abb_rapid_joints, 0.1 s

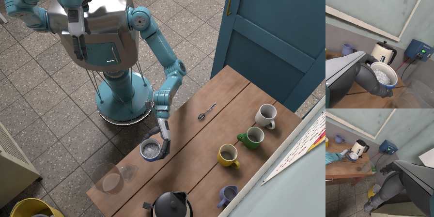R joints 158 -7 -80 60 -77 105 -109, 402 82 1307, 0 0 -100, 100 0 0, 96, tips 15 -12 123, 21 106 124, 4 106 125. L joints 41 33 -9 101 26 -54 86, 687 298 978, 65 -62 -43, -70 -72 -1, 80, tips 14 0 124, 21 -96 125, 4 -95 125. Torso joints 224. Camera 1045 405 2048, -46 -5 -89, -2 100 -5
T_ROB_R: MoveAbsJ [157.7,-7.0,-80.4,60.2,-76.6,105.3,-109.4], vmax, fine, tool0;
T_ROB_R: g_MoveTo 96.0;
T_ROB_R: Set_thumb [15.0,-12.0,123.1];
T_ROB_R: Set_index [21.2,105.6,124.3];
T_ROB_R: Set_middle [4.0,106.3,125.3];
T_ROB_L: MoveAbsJ [41.3,32.8,-9.0,101.4,26.2,-54.5,85.9], vmax, fine, tool0;
T_ROB_L: g_MoveTo 79.9;
T_ROB_L: Set_thumb [14.3,-0.5,124.5];
T_ROB_L: Set_index [21.3,-95.7,125.5];
T_ROB_L: Set_middle [4.1,-95.1,125.3];
Set_torso [223.9];

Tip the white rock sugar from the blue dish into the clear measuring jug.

T_ROB_R: MoveAbsJ [157.7,-6.9,-80.4,60.3,-76.6,105.3,-109.4], vmax, fine, tool0;
T_ROB_L: MoveAbsJ [49.5,28.7,-14.6,96.8,19.5,-56.8,84.2], vmax, fine, tool0;
T_ROB_L: g_MoveTo 65.0;
T_ROB_L: Set_thumb [17.9,-42.1,119.9];
T_ROB_L: Set_index [20.8,-65.6,124.6];
T_ROB_L: Set_middle [4.0,-80.7,124.3];
